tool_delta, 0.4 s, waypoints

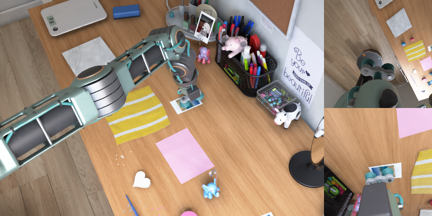R 28 949 753, 14 99 8, -89 16 -42, 0. L -489 583 831, 0 100 0, 94 0 -33, 40. Camera 1707, -5 79 61, 100 7 0

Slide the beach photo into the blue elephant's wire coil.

R499501506500500500500 L500500500
